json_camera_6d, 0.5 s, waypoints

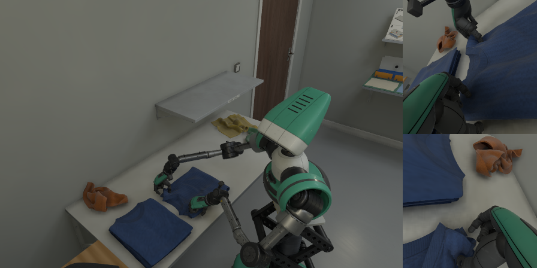R -216 334 1646, 19 83 53, -98 17 8, 30, tips 15 15 124, 15 77 125, 6 43 74, -10 40 66, -21 39 60. L -26 413 1512, -13 81 57, 94 28 -19, 32, tips 15 -15 124, 15 -79 125, 6 -43 74, -10 -40 66, -22 -39 60. Base. Camera 1170, -2 -85 -53
{"right": {"position": [-0.216, 0.334, 1.646], "rotation": [0.030, 0.536, -0.844, -0.982, 0.175, 0.076], "gripper": 0.030, "thumb": [0.015, 0.015, 0.124], "index": [0.015, 0.077, 0.125], "middle": [0.006, 0.043, 0.074], "ring": [-0.010, 0.040, 0.066], "little": [-0.021, 0.039, 0.060]}, "left": {"position": [-0.026, 0.413, 1.512], "rotation": [0.311, -0.510, 0.802, 0.942, 0.277, -0.189], "gripper": 0.032, "thumb": [0.015, -0.015, 0.124], "index": [0.015, -0.079, 0.125], "middle": [0.006, -0.043, 0.074], "ring": [-0.010, -0.040, 0.066], "little": [-0.022, -0.039, 0.060]}, "base": [0.000, 0.000, 0.000]}

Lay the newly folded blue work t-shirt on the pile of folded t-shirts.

{"right": {"position": [-0.211, 0.335, 1.646], "rotation": [0.029, 0.535, -0.844, -0.982, 0.174, 0.076], "gripper": 0.018, "thumb": [0.015, 0.023, 0.124], "index": [0.015, 0.067, 0.125], "middle": [0.007, 0.043, 0.074], "ring": [-0.010, 0.040, 0.066], "little": [-0.021, 0.039, 0.060]}, "left": {"position": [-0.032, 0.412, 1.513], "rotation": [0.311, -0.510, 0.802, 0.942, 0.276, -0.190], "gripper": 0.021, "thumb": [0.015, -0.022, 0.124], "index": [0.015, -0.070, 0.125], "middle": [0.006, -0.043, 0.075], "ring": [-0.010, -0.040, 0.066], "little": [-0.021, -0.039, 0.060]}, "base": [0.000, 0.000, 0.000]}
